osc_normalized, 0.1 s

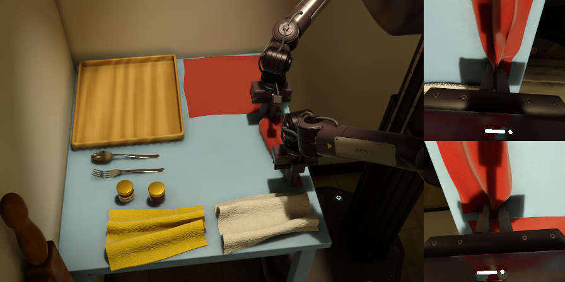R 264 -161 16, 5 0 -100, 100 0 5, 13. L 244 77 14, -2 0 -100, -100 1 2, 3. Base. Camera 548 810 1039, -8 -65 -75, -99 12 0

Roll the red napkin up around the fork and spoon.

[0.003, -0.002, 0.017, 0.000, 0.000, 0.000, 0.82, 0.004, 0.000, 0.019, -0.006, 0.001, -0.002, 0.92, 0.000, 0.000, 0.000]
